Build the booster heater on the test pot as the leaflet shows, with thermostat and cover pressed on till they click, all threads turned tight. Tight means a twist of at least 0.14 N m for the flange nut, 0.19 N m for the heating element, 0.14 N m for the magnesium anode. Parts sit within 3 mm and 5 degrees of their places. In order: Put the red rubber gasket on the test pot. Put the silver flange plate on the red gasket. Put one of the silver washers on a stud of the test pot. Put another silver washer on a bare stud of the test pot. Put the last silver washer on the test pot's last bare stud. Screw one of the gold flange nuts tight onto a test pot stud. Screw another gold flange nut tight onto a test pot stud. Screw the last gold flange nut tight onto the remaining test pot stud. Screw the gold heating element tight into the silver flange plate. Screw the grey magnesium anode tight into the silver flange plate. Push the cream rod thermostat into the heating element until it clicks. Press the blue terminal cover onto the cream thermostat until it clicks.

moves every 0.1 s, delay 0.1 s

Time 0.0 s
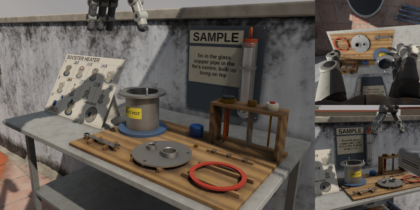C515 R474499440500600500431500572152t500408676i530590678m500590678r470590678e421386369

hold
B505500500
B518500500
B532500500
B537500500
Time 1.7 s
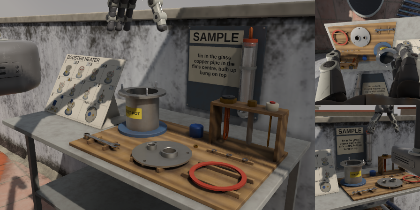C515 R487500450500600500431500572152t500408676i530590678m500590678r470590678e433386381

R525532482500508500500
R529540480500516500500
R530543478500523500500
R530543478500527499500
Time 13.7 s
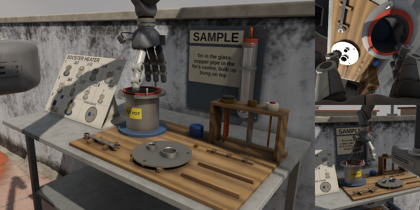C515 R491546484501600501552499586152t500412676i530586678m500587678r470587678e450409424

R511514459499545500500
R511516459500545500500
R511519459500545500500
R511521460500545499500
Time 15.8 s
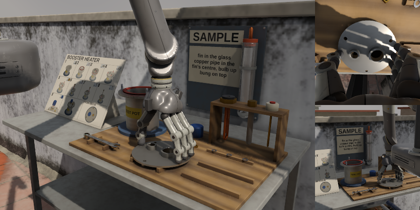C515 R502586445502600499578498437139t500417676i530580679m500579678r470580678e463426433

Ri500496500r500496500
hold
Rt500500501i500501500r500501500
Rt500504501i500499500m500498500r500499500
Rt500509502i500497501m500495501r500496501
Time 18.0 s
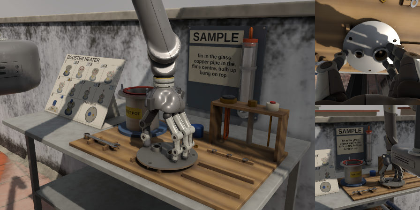C515 R504585444501600499578499437119t500433678i530561680m500575678r470561681e464426432

hold
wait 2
Rt500520501i500498500m500483502r500497500
R500499500t500514501i500501500m500486502r500501500
R500498500t500501500i500507499m500492501r500506499
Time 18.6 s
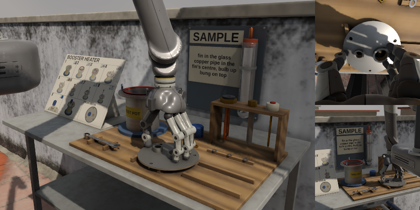C515 R505585443501600499578499437119t500434679i530561680m500576678r470562680e465426432

R500496500t500493498i500511498m500496500r500510498
Rt500491497r500509498
R499499500
R502500498t500496498
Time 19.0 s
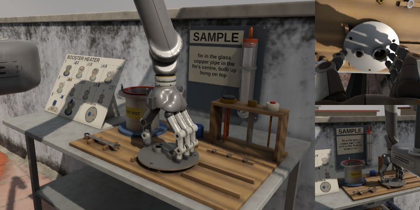C515 R505584443501600499578499437124t500427676i530571679m500574678r470571679e464425432

R505500495m500497500
R505501495t500499500m500497500
R504502496m500499500
R503502498m500501500
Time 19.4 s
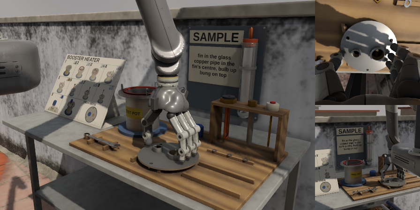C515 R507585442501600499578499437123t500425676i530572678m500571678r470572678e466426431

R501503499
hold
hold
hold
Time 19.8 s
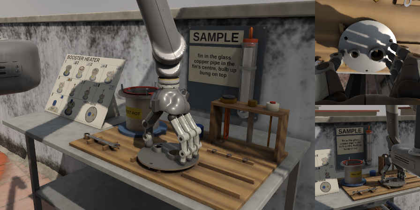C515 R507585441501600499578499437124t500425676i530572678m500572678r470572678e467426431

R500501500t500505500i500497500m500495500r500497500
Rt500513500i500489500m500488500r500489500
R501501500i500489500m500488500
Ri500489500m500488500r500489500
Rt500506500i500489500m500501500r500489500
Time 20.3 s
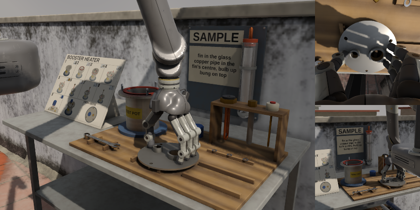C515 R507586441501600499578499437105t500434676i530561678m500563678r470561678e467426431

Rt500494500i500488500r500489500
Ri500488500r500488500
Ri500488500r500488500
Ri500489500r500489500
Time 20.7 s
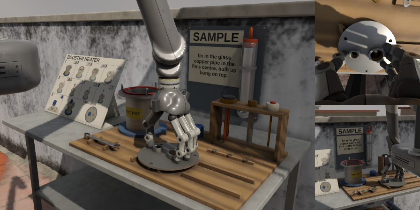C515 R507585441501600499578498437112t500429676i530548678m500564678r470549678e467427431

R499501500t500518501i500496500m500492501r500496500
Rt500531500i500493499m500486501r500492499
Rt500538497i500489498m500482500r500487498
Rm500481500r500486498
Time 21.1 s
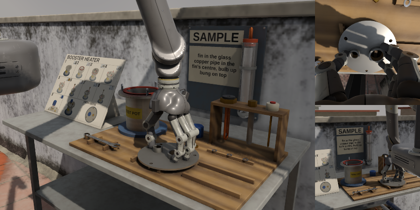C515 R507585442501600499578498437103t500437676i530541678m500563678r470547678e467426431

Rt500535496i500489498m500476499r500482497
Rt500534496m500475499r500481497
hold
R501498499
R501484499500497500500
R500467501500493500500
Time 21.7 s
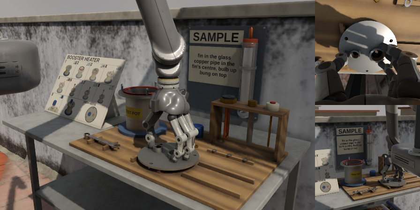C515 R507585441501600499578498437102t500438676i530539677m500564678r470545678e466425431

R498448506500483500500
R496436513500473501500
R494437522500465501500
R491444529500458501500
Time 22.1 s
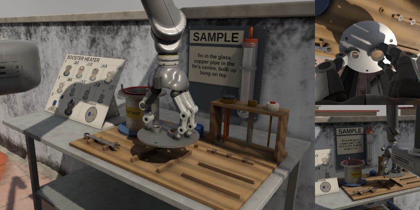C515 R506563445501600499593499465102t500438676i530539677m500564678r470545678e454410422

R489454534500455501500
R489462537500455501500
R488470539500455501500
R488475540500455500500
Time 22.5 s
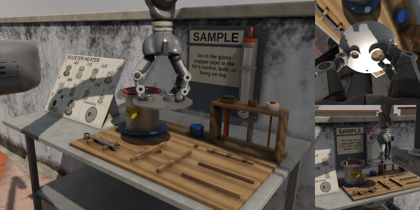C515 R501545460500600500595500532102t500438676i530539677m500564678r470545678e450404417

R487480540501456500500
R486483540501456501500e501504506
R487487539501455501500
R487490539501456500500
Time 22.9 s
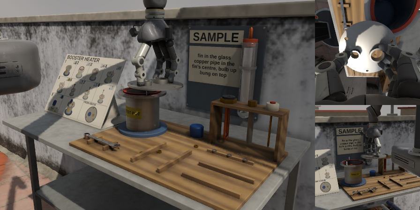C515 R495538478499600500552501586102t500438676i530539677m500564678r470545678e450405419

R487493538501456500500
R487495538501455500500
R488497536501455500500
R488500534502456500500
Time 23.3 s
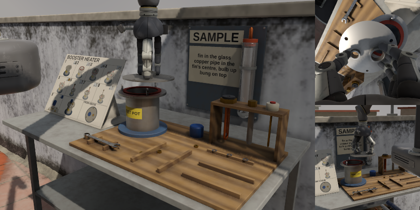C515 R490537495499600500485500599102t500438676i530539677m500564678r470545678e454411424

R490503529502457501500
R492506523502460501500
R496508514502471500500
R498509505501483500500
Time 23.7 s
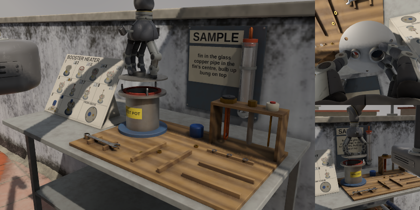C515 R486540508498600500429498571102t500438676i530539677m500564678r470545678e459418429

R499504501501493500500
hold
hold
hold
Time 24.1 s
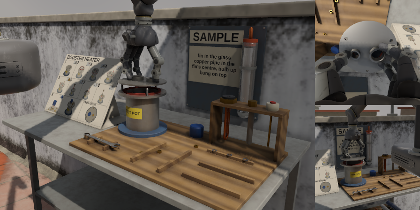C515 R485543508498600501422498563102t500438676i530539677m500564678r470545678e460419429

hold
hold
R500496499
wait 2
R499497498
R499499498501499499500
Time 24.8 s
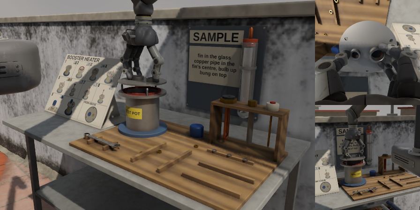C515 R485543508498600501423498563102t500438676i530539677m500564678r470545678e460419429

R499501498
R499502498i500492499r500484497
R499502498
R500502499
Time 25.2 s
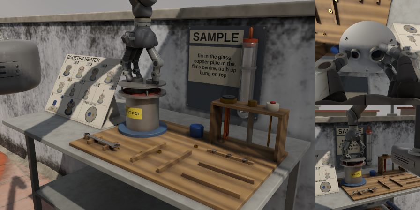C515 R485545508499600502422498563102t500438676i530539678m500564678r470545678e460419429

R500502499
R500504499
R499504499500500499500
R499502499
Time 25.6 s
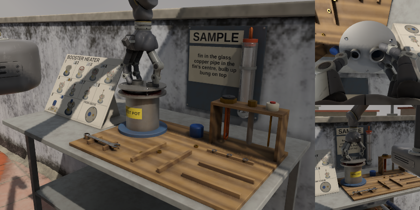C515 R485548508499600502422498563102t500438676i530539678m500564678r470545678e460420430

R499501499
R500502499
R500503500
hold
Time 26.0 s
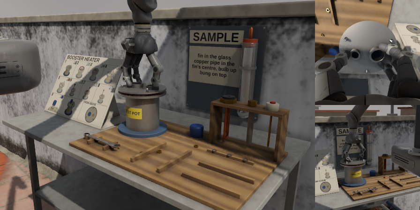C515 R485550508499600502422498563102t500438676i530539678m500564678r470545678e461422431

R499497500
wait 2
R500497499t500532497m500476499
R500500499t500515499i500496499m500488500r500493499
Rt500499500i500501500m500500501r500501500
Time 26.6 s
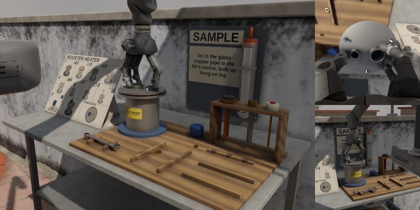C515 R485550508499600502422498563103t500438676i530540678m500564678r470545678e461422431

Rt500498500i500502500m500501500r500502500
Rt500498500i500503500m500503500r500503500
Rt500497500i500504500m500503500r500503500
Rt500492500i500515500m500508500r500514500
Rt500485500i500532499m500516500r500527499
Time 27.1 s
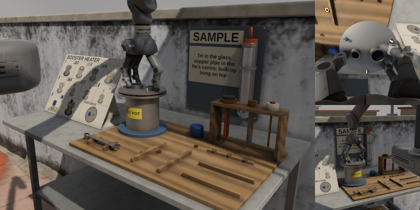C515 R485550508499600502422498563113t500433676i530545678m500570678r470552678e461422431

Rt500489500i500535498m500512500r500527499
Rt500495499i500522499m500504499r500514499
Rt500501500i500514499m500496500r500502500
Rt500501500i500502501m500494500
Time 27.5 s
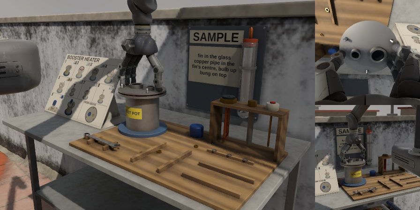C515 R485550508499600502422498563131t500425676i530578677m500579678r470575678e461422431

Ri500496501m500494500r500498500
hold
Rr500499500
Ri500498500
hold
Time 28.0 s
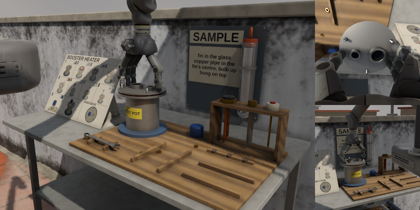C515 R485550508500600502422498563125t500424676i530574678m500573678r470573678e461422431

R500491500
R500477500
R500471499
R500474499
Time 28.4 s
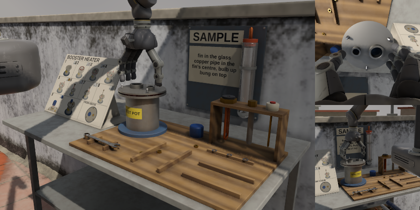C515 R485542508500600502422498563125t500424676i530573678m500573678r470573678e459418428

R500483500
R500492501
hold
hold
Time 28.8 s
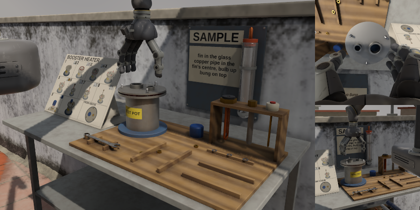C515 R485538508499600502422498563125t500424676i530573678m500573678r470573678e458416427

hold
hold
hold
R500501500
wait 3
Rt500499500i500503500m500501500r500503500
Rt500494501i500515498m500506501r500515498
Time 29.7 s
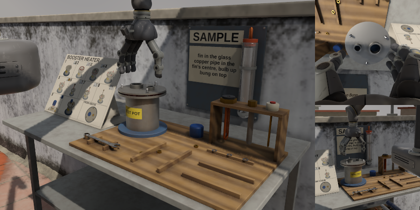C515 R485538508499600502422498563125t500424676i530574678m500573678r470574678e458416427

Rt500489501i500536490m500512501r500536490
Rt500490501i500538486m500514500r500538486
Rt500490499i500533482m500510499r500532482
Rt500493499r500518487
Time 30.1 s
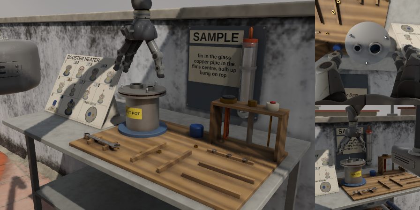C515 R485538508499600502422498563152t500412677i530615664m500589678r470615665e458416427

Rt500495499i500509493m500502500r500509493
Rr500504497
Rt500501500i500501499m500499500
R504499497t500510500m500490500
R509499491t500512500m500488500
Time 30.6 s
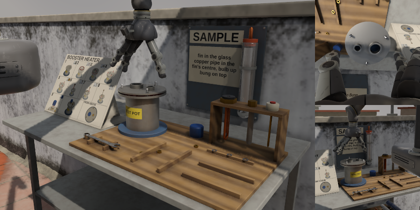C515 R485538508499600502422498563152t500409676i530624657m500589678r470624657e459416427

R513498487t500511500m500489500
R515498486t500509500m500489500
R517499485t500507500m500489500
R520501481t500506500m500489500
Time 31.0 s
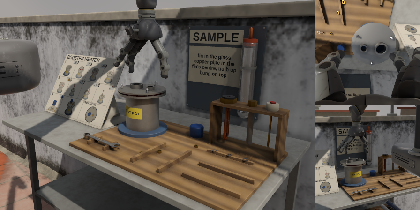C515 R491537502499600502422498563127t500423677i530624657m500573678r470624657e461414423

R523502479t500506499m500489499
R524503478499500500500t500507499m500489500
R523504479t500508499m500488500
R522505480t500508500m500487500
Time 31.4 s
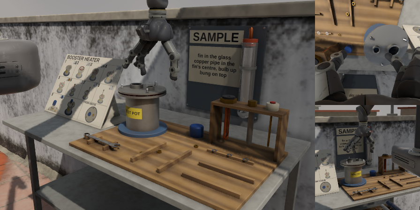C515 R501538493499600501422499563105t500430676i530624657m500559678r470624657e466413418

R523506479t500509500m500488498
R523507478t500509500m500488492
R522508479t500509500m500487486
R522508479t500510500m500488485
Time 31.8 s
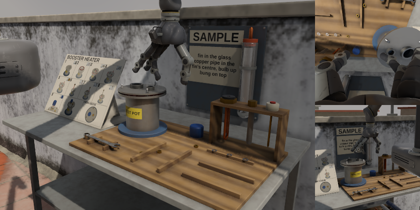C515 R511541484499600501422499563079t500440676i530624657m500542673r470624657e470414414

R522509479t500510500m500489490
R522511480t500511496m500490496
R521512481t500512489m500494499
R521513481499501499500t500512485m500495500
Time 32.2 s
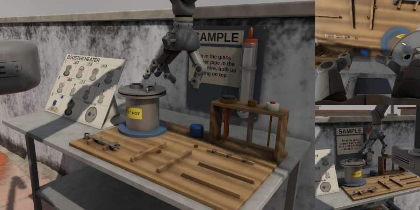C515 R521546475499600501422499563052t500452674i530624657m500528660r470624657e476416411

R520515481t500512486m500496500
R519516482500500500500t500510491
R519518483t500507496
R518519483t500505500
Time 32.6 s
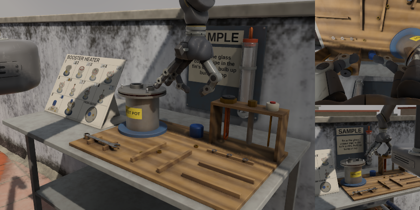C515 R530553466499600500422499563033t500468658i530624657m500524660r470624657e482420409

R517521484t500505501
R515523486m500499499
R514524487t500506498i500497503m500492497r500497503
R513525488t500503500i500501500m500499500r500501500
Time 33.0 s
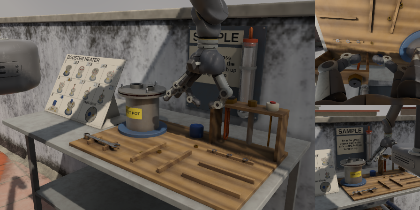C515 R537563460499600500422499563027t500473658i530624657m500523660r470624657e488427407

R511527489t500504498i500497502m500493497r500497502
R509527491t500500501i500501499m500504502r500501499
R507527494i500503497r500502498
R505528495i500505496m500505502
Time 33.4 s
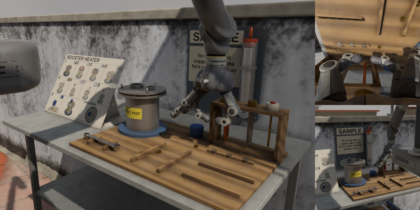C515 R542574455499600500422499563021t500476657i530621661m500520659r470621661e494435408

R504525496i500504496
R503519498i500502498r500504496
R501514499
R500512499500500499500
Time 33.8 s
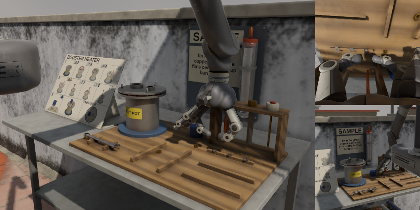C515 R543585454499600500422499563025t500475658i530625657m500523660r470622659e497442409

R500509499
R500504500
hold
hold
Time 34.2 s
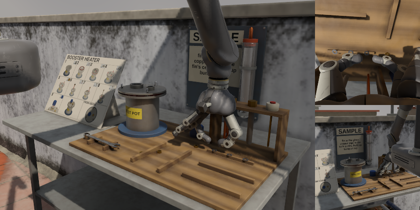C515 R543588454500600500422500563025t500475658i530625657m500523660r470622659e497443409

R500505499499501500500
R500511499
R500513500
R500511500r500504496
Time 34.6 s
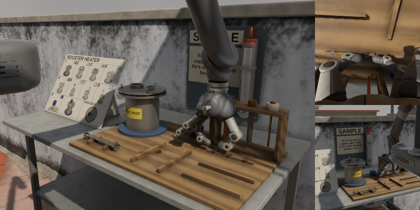C515 R543592453500600499423500564025t500475658i530625657m500523660r470622659e498446411

R500505500
hold
hold
Rt500504500m500496500r500503497
Rt500505500m500495500
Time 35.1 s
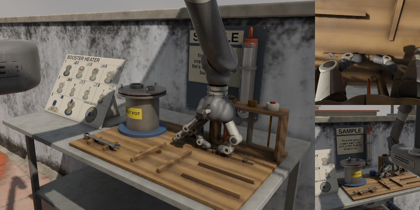C515 R543593453500600499423500564023t500475658i530625657m500522660r470622660e498447411

R500501500m500495500
Rt500504500m500495500r500503497
Rm500495500
Rt500503500m500495500
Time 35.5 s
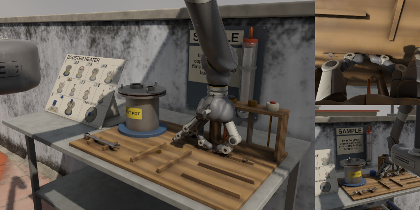C515 R543593453500600499423500564012t500480658i530625657m500516660r470621660e498447411

Rt500503500m500495500
Rt500504500m500495500
Rt500504500m500495500
Rt500501499i500499501m500498499r500503497
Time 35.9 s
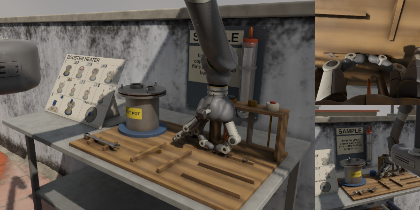C515 R543593453500600499423500564007t500482659i530625657m500513661r470621661e498447411

Rt500502498i500493506m500495497r500499500
Rr500496503
Rt500504498i500492506m500494497r500495504
Ri500492506r500497502
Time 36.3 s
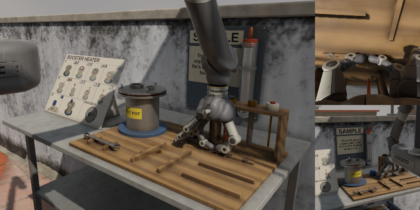C515 R543593453500600499423500564007t500482658i530618663m500512660r470613667e498447411

Ri500492506
Ri500492505r500500499
Ri500492505r500502499
R500499500i500493504
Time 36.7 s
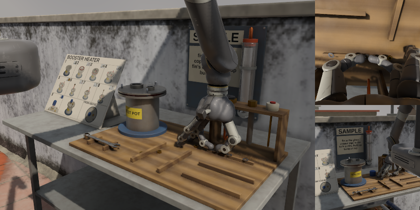C515 R543593453500600500423500564007t500482658i530608670m500512660r470608670e498447411

R499487500500497500500i500493504e495489500
R496472502500493500500
R488459508500486500500
R479455513500479500500
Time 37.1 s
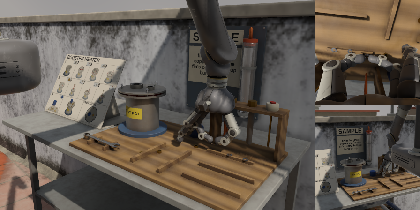C515 R541582455500600500416500554007t500482658i530601673m500512660r470609669e495438409

R472456519500475500500
R466460523500473500500
R462465526500474500500
R461469527500475501500
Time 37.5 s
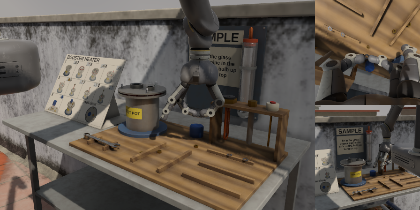C515 R526564465501600501402501517007t500482658i530601673m500512660r470609669e486424408

R459472528499476501500
R458474528500477500500
R456476529500479500500
R456479529500483501500
